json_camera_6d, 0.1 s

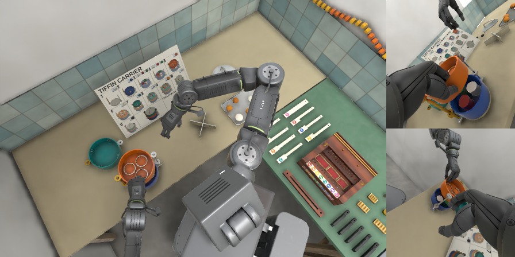R -81 8 1067, 0 38 93, -71 65 -27, 49, tips 13 8 104, 20 70 105, 5 70 105, -8 34 55, -18 33 50. L -207 223 1070, -7 4 100, 10 99 -3, 0, tips 16 -34 103, 18 -45 105, 5 -41 104, -10 -40 102, -23 -48 92. Base. Camera 2026, 0 -37 -93
{"right": {"position": [-0.081, 0.008, 1.067], "rotation": [0.702, 0.661, -0.266, -0.713, 0.649, -0.265], "gripper": 0.049, "thumb": [0.013, 0.008, 0.104], "index": [0.020, 0.070, 0.105], "middle": [0.005, 0.070, 0.105], "ring": [-0.008, 0.034, 0.055], "little": [-0.018, 0.033, 0.050]}, "left": {"position": [-0.207, 0.223, 1.070], "rotation": [0.992, -0.101, 0.070, 0.103, 0.994, -0.033], "gripper": 0.000, "thumb": [0.016, -0.034, 0.103], "index": [0.018, -0.045, 0.105], "middle": [0.005, -0.041, 0.104], "ring": [-0.010, -0.040, 0.102], "little": [-0.023, -0.048, 0.092]}, "base": [0.000, 0.000, 0.000]}

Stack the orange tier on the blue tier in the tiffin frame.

{"right": {"position": [-0.081, 0.008, 1.067], "rotation": [0.702, 0.661, -0.266, -0.713, 0.649, -0.266], "gripper": 0.049, "thumb": [0.013, 0.009, 0.104], "index": [0.019, 0.071, 0.105], "middle": [0.005, 0.070, 0.105], "ring": [-0.008, 0.034, 0.055], "little": [-0.018, 0.033, 0.050]}, "left": {"position": [-0.207, 0.225, 1.075], "rotation": [0.992, -0.100, 0.071, 0.103, 0.994, -0.028], "gripper": 0.000, "thumb": [0.014, -0.060, 0.089], "index": [0.016, -0.026, 0.095], "middle": [0.004, -0.034, 0.100], "ring": [-0.010, -0.036, 0.100], "little": [-0.023, -0.048, 0.092]}, "base": [0.000, 0.000, 0.001]}
